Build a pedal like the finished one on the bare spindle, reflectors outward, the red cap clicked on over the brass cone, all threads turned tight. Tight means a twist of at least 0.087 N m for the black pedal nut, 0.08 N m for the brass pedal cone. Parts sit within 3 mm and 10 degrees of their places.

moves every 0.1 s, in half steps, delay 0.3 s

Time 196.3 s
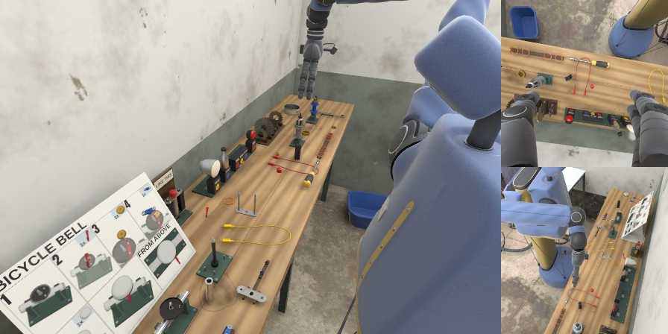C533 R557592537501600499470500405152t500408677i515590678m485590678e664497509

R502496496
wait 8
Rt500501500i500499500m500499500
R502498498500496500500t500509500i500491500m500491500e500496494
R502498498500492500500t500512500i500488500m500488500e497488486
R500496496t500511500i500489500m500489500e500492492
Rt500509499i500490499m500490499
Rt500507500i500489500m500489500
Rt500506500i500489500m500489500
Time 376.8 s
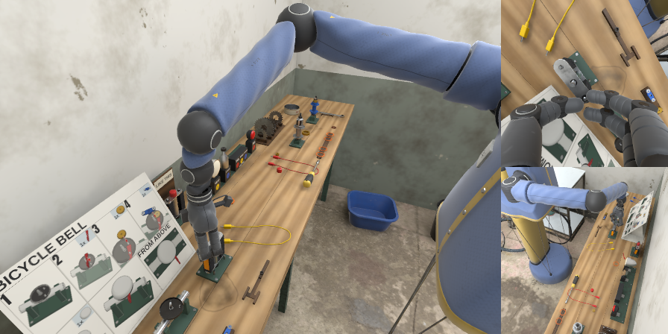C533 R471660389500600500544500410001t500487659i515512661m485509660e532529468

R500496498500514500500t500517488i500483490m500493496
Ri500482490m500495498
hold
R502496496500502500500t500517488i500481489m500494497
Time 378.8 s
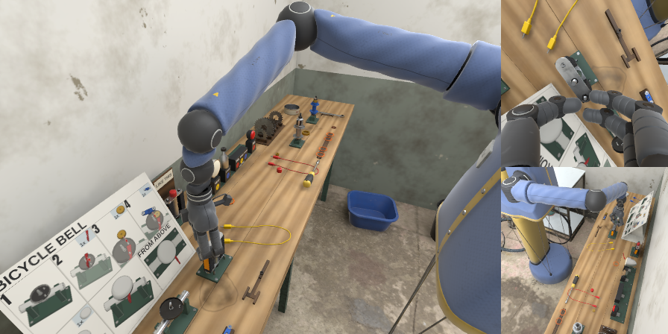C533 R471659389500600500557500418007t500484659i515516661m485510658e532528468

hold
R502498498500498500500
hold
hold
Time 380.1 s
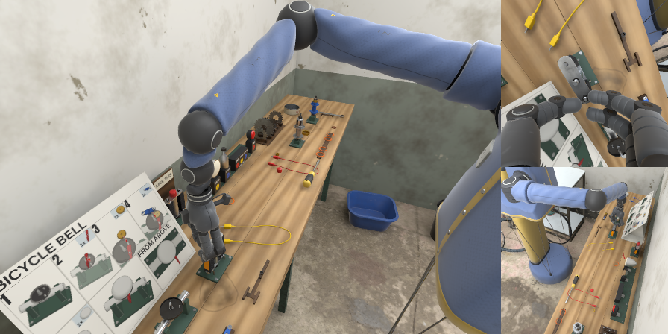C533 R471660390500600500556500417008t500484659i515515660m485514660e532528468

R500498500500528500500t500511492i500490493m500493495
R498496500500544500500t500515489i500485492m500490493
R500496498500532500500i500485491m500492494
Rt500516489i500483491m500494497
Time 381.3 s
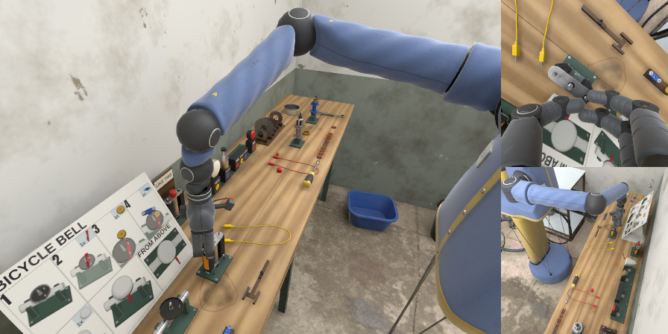C533 R470660390500600500515500401000t500489659i515514662m485501656e532532470

hold
R502498496t500508494i500489494m500497498
R502498496502498500500t500500499i500499500m500500499
Rt500498500i500501500m500501500
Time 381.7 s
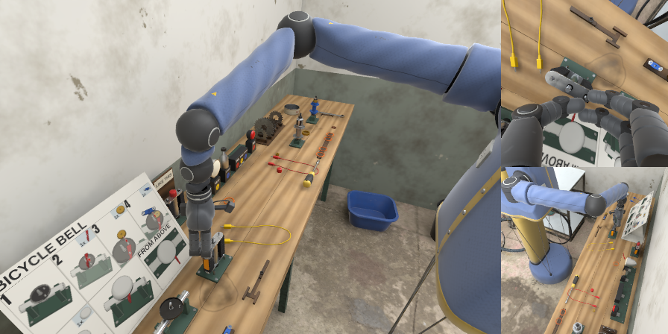C533 R470660391500600500504500400000t500489659i515514662m485501656e533534471

R502498496500492500500t500497500i500503500m500503500
R502498494500462500500t500496500i500505500m500504500e500482494
R502498494500430502500i500502499m500509502
R503496492500412502500t500498499i500499498m500509502
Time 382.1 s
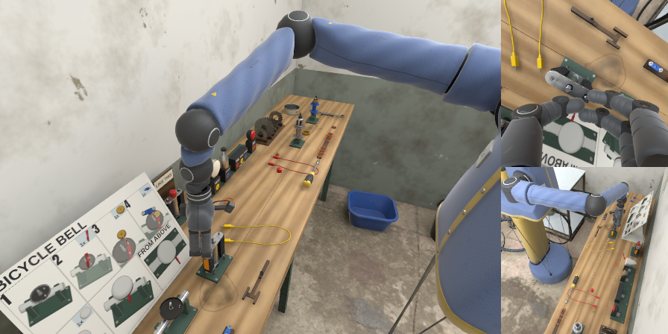C533 R470659390500600500505500400000t500489659i515514662m485502657e532533470

R505498492500410500500m500508503e497468480
R503498492500408500500i500498499e497464476
R504496494500416500500e497468476
R504496496500448500500
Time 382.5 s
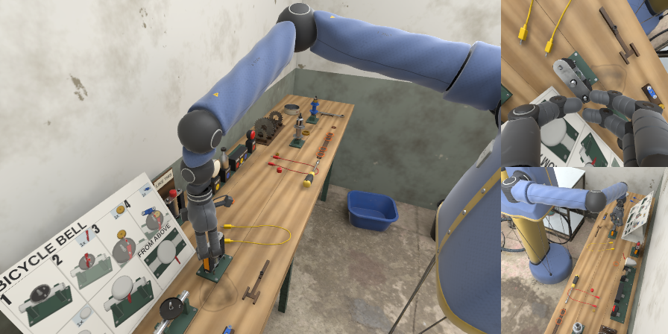C533 R471660390500600500549500413005t500485659i515517661m485509658e532528468

hold
R502500498500498500500
Rm500501500
R502498496
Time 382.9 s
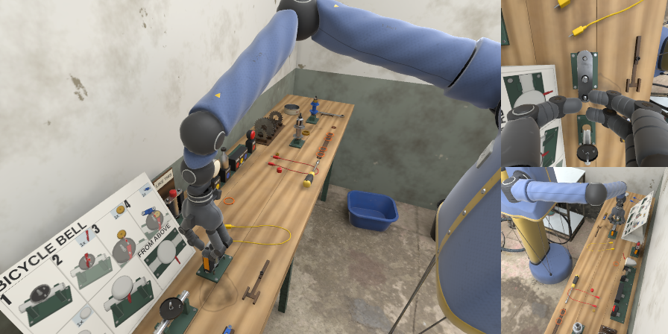C533 R471659389500600500589500454007t500485658i515515660m485513660e532520464

hold
hold
hold
R500500498500534500500
R498500500500570500500
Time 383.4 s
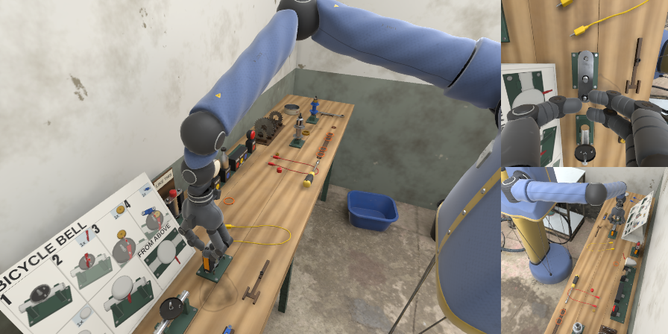C533 R472660389500600500589500455007t500485658i515515660m485514660e532521464

R496500504500580500500
R496498502500574500500t500504500i500495499m500496500e499530510
R500500498500544500500t500505500
Ri500495500m500496500
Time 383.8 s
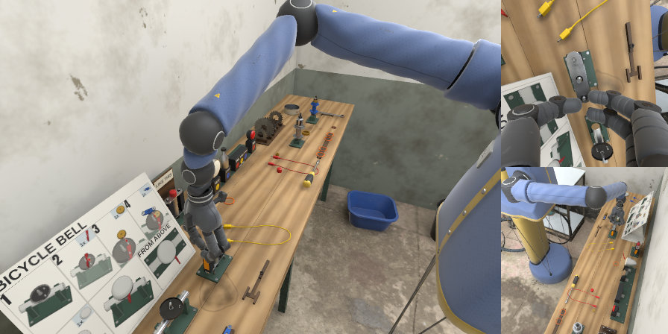C533 R471660389500600500569500427007t500485658i515515660m485514660e532525466

Rt500499500i500499500m500495500
R500498498502504500500t500502498i500497498m500499499
R500496500502524500500t500509494i500493495m500495497
R500496500500538500500t500515490i500488493m500491494
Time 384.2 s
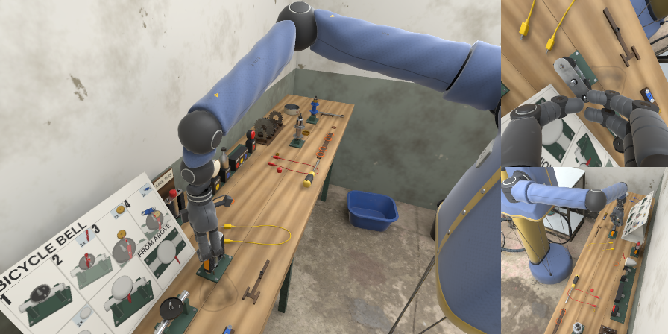C533 R471660389500600500547500412002t500487659i515512661m485510660e532528468

R500496500500526500500t500516489i500486492m500490494
R502496498t500516489i500484491
Ri500483491m500495498
R502496496500500500500t500516489m500495498
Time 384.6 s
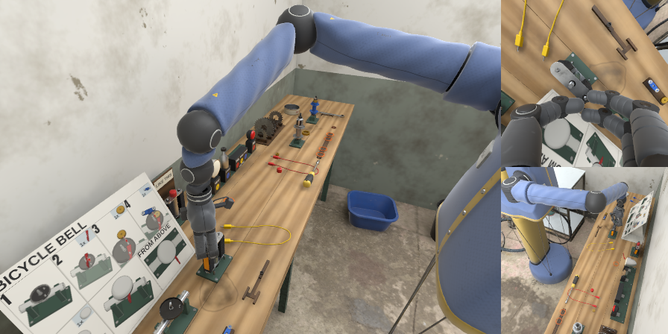C533 R470660390500600500530500405000t500489659i515513661m485504656e532530469

R502496496500502500500i500482490
R502498498500516500500t500516489m500495497
R500498500500532500500
R500498500500528500500
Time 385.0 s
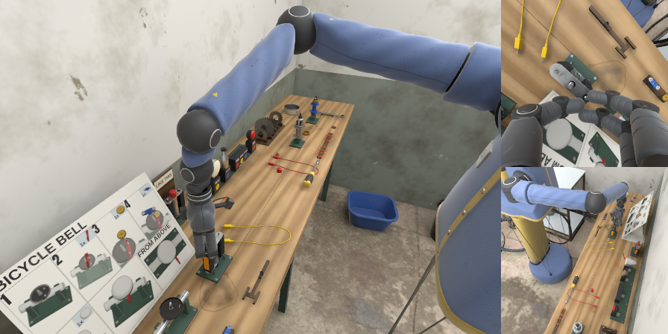C533 R471660390500600500528500404000t500489659i515514661m485502656e532530469

hold
R502498496
Rt500516489i500480489
R502498496500502500500
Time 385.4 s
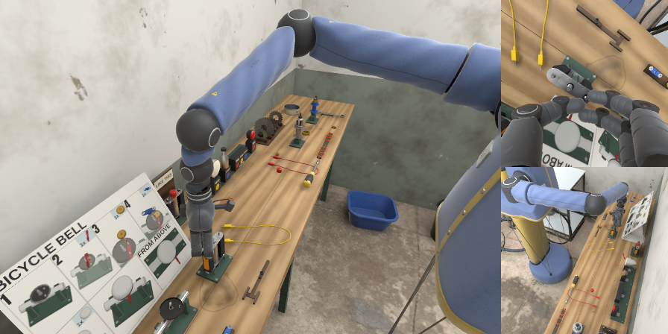C533 R470660390500600500512500401000t500489659i515514662m485501656e532533470

R502498496500508500500
R502498498502514500500
R502498498502512500500
hold
hold
